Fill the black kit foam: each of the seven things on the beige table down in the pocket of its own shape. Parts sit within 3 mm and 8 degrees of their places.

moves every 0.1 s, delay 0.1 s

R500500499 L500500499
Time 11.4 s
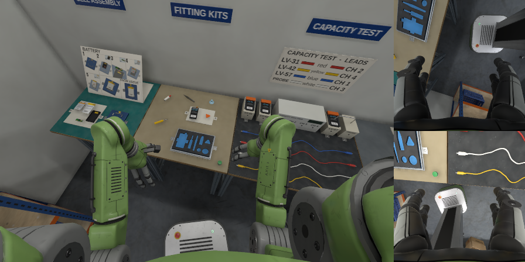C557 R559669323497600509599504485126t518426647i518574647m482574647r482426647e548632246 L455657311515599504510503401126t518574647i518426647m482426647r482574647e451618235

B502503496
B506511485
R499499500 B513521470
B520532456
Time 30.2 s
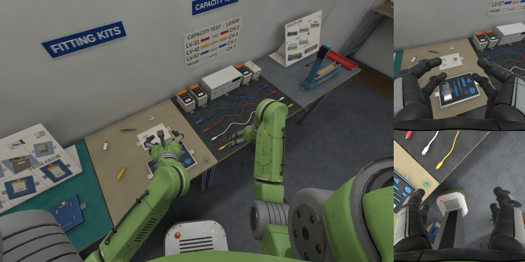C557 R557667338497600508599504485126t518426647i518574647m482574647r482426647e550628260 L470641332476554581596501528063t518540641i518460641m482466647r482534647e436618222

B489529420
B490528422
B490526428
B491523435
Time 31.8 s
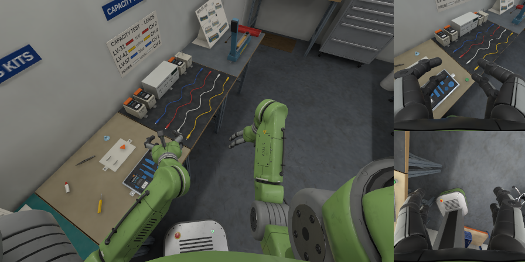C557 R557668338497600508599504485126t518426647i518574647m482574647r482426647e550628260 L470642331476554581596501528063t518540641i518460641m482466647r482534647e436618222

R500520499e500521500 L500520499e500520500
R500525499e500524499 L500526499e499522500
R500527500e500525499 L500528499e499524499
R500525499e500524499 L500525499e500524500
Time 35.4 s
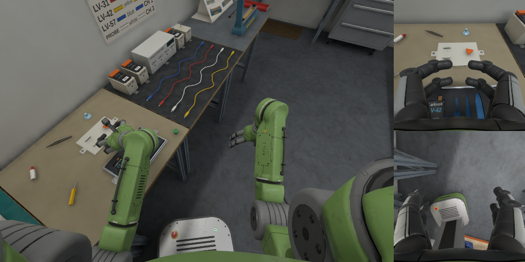C557 R557666338497600509599504485126t518426647i518574647m482574647r482426647e550627260 L414642337427555540548500588024t518521631i518481631m482480631r482520631e450623237

L434503505500462500500t500499500i500501500m500501500r500499500
L434503506500463500500t500498499i500503499m500503499r500497499
L434505506500464500500t500499500i500497501m500498501r500502501
L434506506501467500500
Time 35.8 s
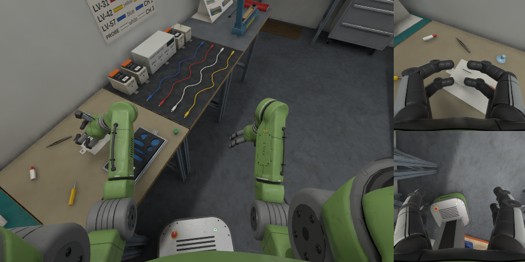C557 R557666338497600509599504485126t518426647i518574647m482574647r482426647e550627260 L386644338416555496496501600020t518520630i518483630m482483630r482517630e447620264

L435508506501470500500i500498501
L442509505501476500500
L451510504501483500500m500499500r500501500
L464511503501490500500
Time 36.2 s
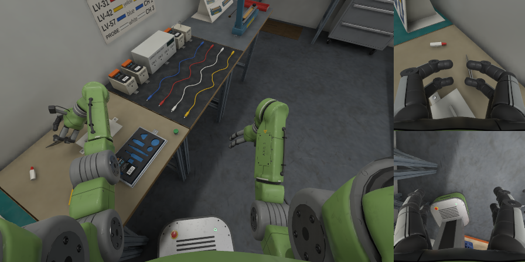C558 R557666338497600509599504485126t518426647i518574647m482574647r482426647e550627259 L360648339426555461454501589022t518519630i518481631m482482631r482518631e432610291

L477511502501496500500
L488510502
L495509501
L499505500
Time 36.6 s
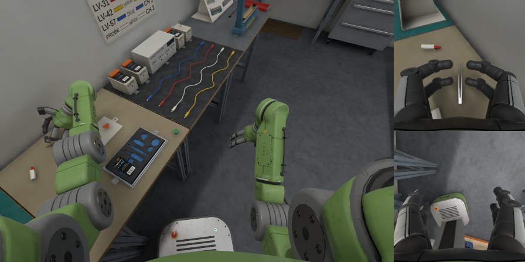C558 R557666338497600509599504485126t518426647i518574647m482574647r482426647e550627259 L348653340431555453445501583022t518519630i518481631m482481631r482519631e423604300

L500503500501500500500
hold
Le502513498
Le502513497
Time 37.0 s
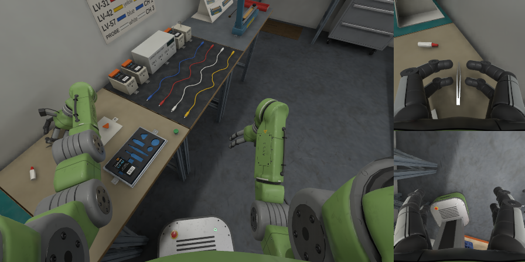C558 R557666338497600508599504485126t518426647i518574647m482574647r482426647e550627259 L348655340430555454445500583021t518519630i518481631m482481631r482519631e423605300

hold
hold
L499503497
L498507496
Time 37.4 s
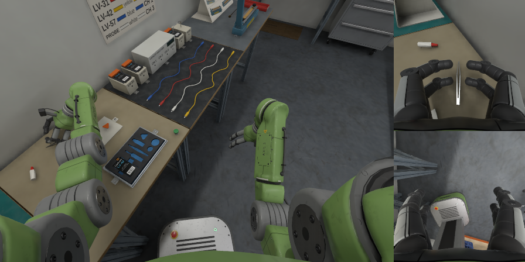C558 R557666338497600508599504485126t518426647i518574647m482574647r482426647e550627259 L348655340430555454445500584021t518519630i518481631m482481631r482519631e423607300

L498509496
L499509497
L499508497
L500506498
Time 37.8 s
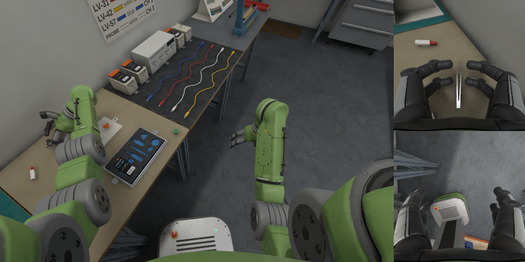C558 R557666338497600508599504485126t518426647i518574647m482574647r482426647e550627259 L347658339430555454445500584021t518519630i518481631m482481631r482519631e423608299

L501503499
L501502499
hold
hold
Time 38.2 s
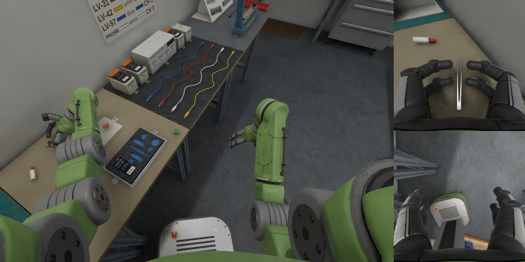C558 R557666338497600508599504485126t518426647i518574647m482574647r482426647e550627259 L347661339430555454445500584021t518519630i518481631m482481631r482519631e422609300

L501499499
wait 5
L502499499
hold
hold
hold
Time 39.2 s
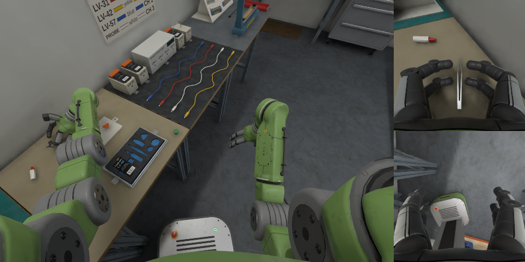C558 R557666338497600508599504485126t518426647i518574647m482574647r482426647e550627259 L347661339430555454445500584021t518519630i518481631m482481631r482519631e422609299

Lt500495500i500505500m500505500r500495500
hold
Li500505500m500505500r500495500
Lt500497501i500505500m500505500r500495500
Lt500497500i500505500m500505500r500495500
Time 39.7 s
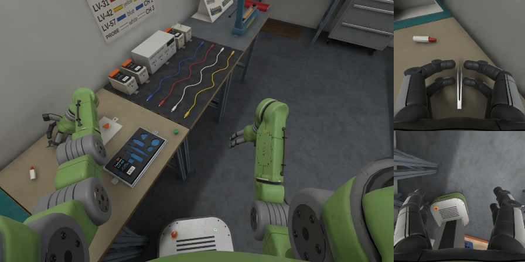C558 R557666338497600508599504485126t518426647i518574647m482574647r482426647e550627259 L347661339430555454445500584012t518514630i518486631m482486631r482514631e422609300

Lt500497500i500505500m500505500r500495500
Lt500496500i500505500m500505500r500497500
Lt500496500i500505500m500500499r500500499
Lt500496500i500505500m500500499
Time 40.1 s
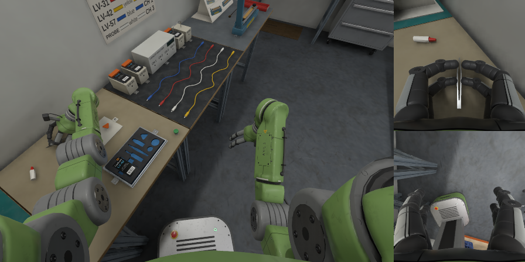C558 R557666338497600508599504485126t518426647i518574647m482574647r482426647e550627259 L347661339430555454445500584002t518510631i518492631m482489632r482511632e422609300

Lt500496500
L501495499t500500499i500501499m500502499r500498499
L501489499t500499498i500503497m500504498r500496498
L508483498500502501500
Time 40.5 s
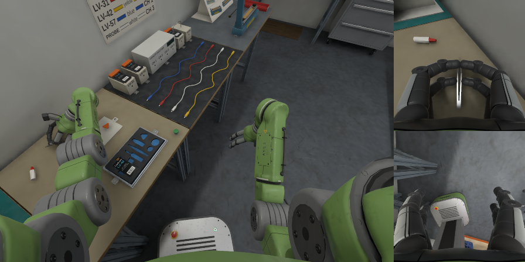C558 R557666338497600508599504485126t518426647i518574647m482574647r482426647e550627259 L347660339430555454445500584000t518507631i518494632m482489631r482512631e423609299

L521479496500505501500t500498499i500504498m500505498r500495498e517516483
L537480495500510500500e529527471
L551482493500515500500m500504498
L561487491499520500500
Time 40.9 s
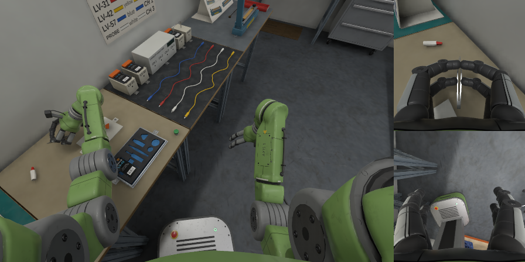C558 R557667338497600508599504485126t518426647i518574647m482574647r482426647e550628259 L355654339427555460452499588000t518508630i518495630m482490631r482511631e430616292

L566490490499524501500r500496498
L567493491499526501500
L566495492499528501500
L566497492499528500500
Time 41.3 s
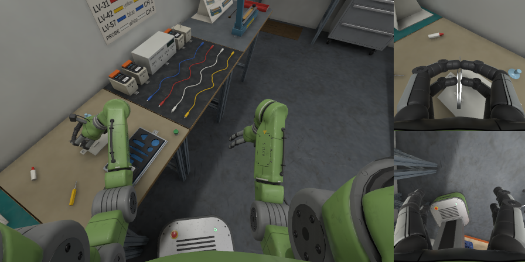C557 R557667338497600508599504485126t518426647i518574647m482574647r482426647e550628259 L381649336418555487484499599000t518508630i518495630m482490631r482511631e445628269

L566500492499528500500
L566501492500527500500
L566503492500525500500t500499499i500503498
L561504492500521500500
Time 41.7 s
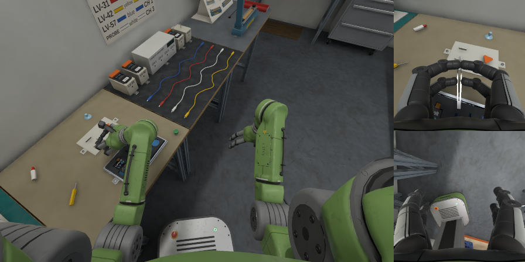C557 R557667338497600508599504485126t518426647i518574647m482574647r482426647e550628260 L411649334420555524528499596000t518508630i518495630m482490631r482511631e451632247

L553506493500516500500i500502498
L543508494500511499500
L532509495499506499500
L521509497
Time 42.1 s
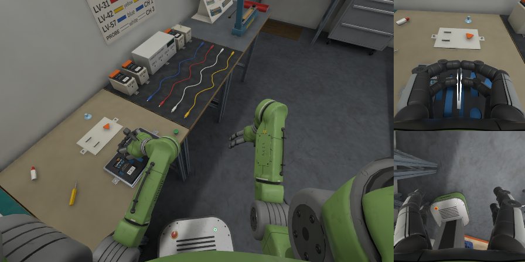C557 R557667338497600508599504485126t518426647i518574647m482574647r482426647e550628260 L431651332426554539547499588000t518508630i518495630m482490631r482511631e450633237

L510509499500501500500
L504508499
L501505499
L500502499
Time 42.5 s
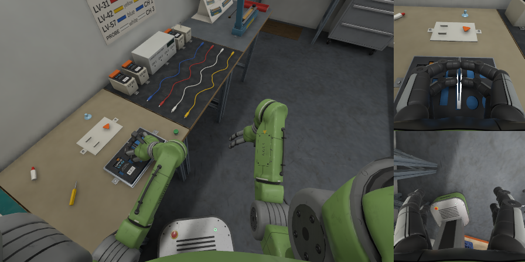C557 R557668338497600508599504485126t518426647i518574647m482574647r482426647e550628260 L436655332427554541549500587000t518508630i518495630m482490631r482511631e449633237

hold
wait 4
L499500498
hold
hold
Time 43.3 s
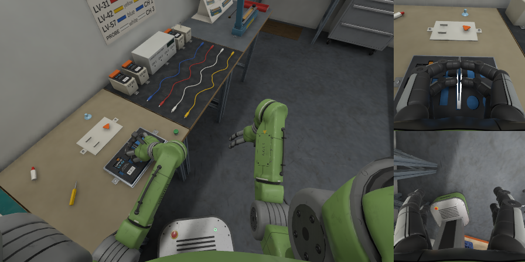C557 R557667338497600508599504485126t518426647i518574647m482574647r482426647e550628260 L436656332427555541549500587000t518508630i518495630m482490631r482511631e449633237

hold
L500501498499500497500
L500502497498500495500
L500503497498500496500
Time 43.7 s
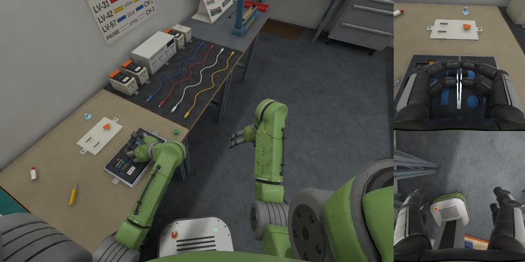C557 R557667338497600508599504485126t518426647i518574647m482574647r482426647e550628260 L436656331428556541549500587000t518508630i518495630m482490631r482511631e449633237

L500503498498500497500
L500503499
hold
L499501499
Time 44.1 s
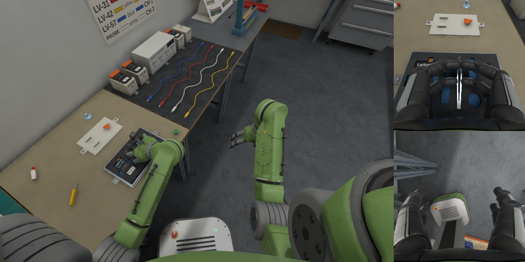C557 R557667338497600508599504485126t518426647i518574647m482574647r482426647e550628260 L436657331431560539549500587000t518508630i518495630m482490631r482511631e449633237

hold
hold
hold
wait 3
L501500499500499500500
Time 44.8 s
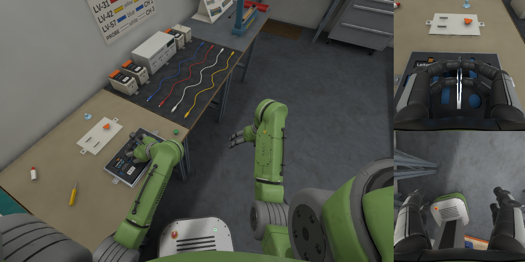C557 R557667338497600508599504485126t518426647i518574647m482574647r482426647e550628260 L436658331431560539549500587000t518508630i518495630m482490631r482511631e449633237

hold
L500499500
Li500503499
hold
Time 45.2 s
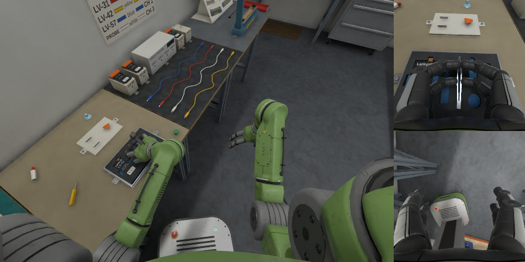C557 R557667338497600508599504485126t518426647i518574647m482574647r482426647e550628260 L436658331430560538548500588000t518508630i518495630m482490631r482511631e450633237

hold
Li500501499r500497499
Lt500503500i500496500m500500499r500500499
Lt500507501i500490501m500496500r500504500
Lt500507501i500490501m500494500r500505500
Li500492500r500505500
